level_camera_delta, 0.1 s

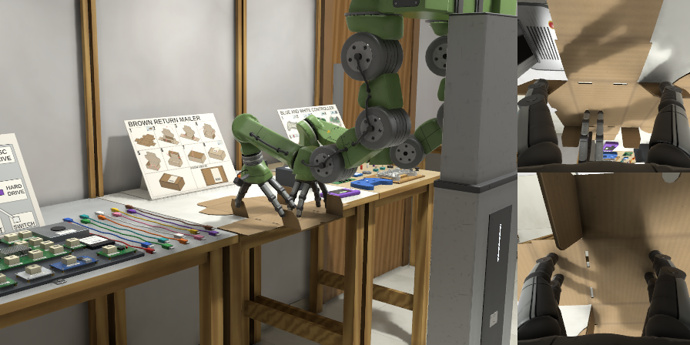R 161 485 1997, 0 100 0, -67 0 -74, 126, tips 18 -74 147, 18 74 147, -18 74 147, -18 -74 147. L 16 450 1869, 20 95 23, -75 0 66, 126, tips 19 86 141, 18 -86 142, -18 -101 130, -18 101 131. Base. Camera 500, 0 18 98, 100 0 0

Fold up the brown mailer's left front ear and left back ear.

R501506499500500500491t500505502i500499500m500499500r500503501 L513494517500500500500t499499499i500498498m500501500r500500500 B500500500
